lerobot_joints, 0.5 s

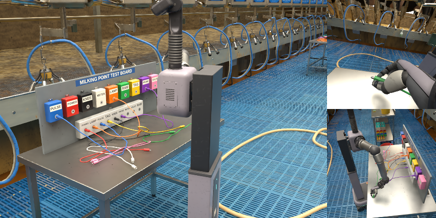R joints 140 65 -46 91 113 58 33, 40 -577 857, -35 -52 -78, -82 57 0, 4, tips 14 27 104, 13 50 104, 5 38 53, -8 36 47. Torso joints 822. Base. Camera -414 1398 1530, 33 -89 -30, -94 -35 0
{"j1.pos": 140.1, "j2.pos": 65.3, "j3.pos": -46.0, "j4.pos": 91.0, "j5.pos": 113.1, "j6.pos": 58.1, "j7.pos": 33.3, "grip.pos": 5, "thumb_x.pos": 14.4, "thumb_y.pos": 27.5, "thumb_z.pos": 104.0, "index_x.pos": 13.2, "index_y.pos": 50.3, "index_z.pos": 104.4, "middle_x.pos": 5.3, "middle_y.pos": 37.7, "middle_z.pos": 52.6, "ring_x.pos": -8.3, "ring_y.pos": 36.1, "ring_z.pos": 46.6, "t1.pos": 821.9, "forward.pos": 0.0, "left.pos": 0.0, "turn_left.pos": 0.0}

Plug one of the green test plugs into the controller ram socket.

{"j1.pos": 145.1, "j2.pos": 50.1, "j3.pos": -52.3, "j4.pos": 107.1, "j5.pos": 107.1, "j6.pos": 48.2, "j7.pos": 35.5, "grip.pos": 0, "thumb_x.pos": 15.0, "thumb_y.pos": 37.1, "thumb_z.pos": 101.0, "index_x.pos": 14.2, "index_y.pos": 40.6, "index_z.pos": 100.8, "middle_x.pos": 5.3, "middle_y.pos": 37.8, "middle_z.pos": 52.6, "ring_x.pos": -8.3, "ring_y.pos": 36.2, "ring_z.pos": 46.5, "t1.pos": 821.9, "forward.pos": 0.0, "left.pos": 0.0, "turn_left.pos": 0.0}
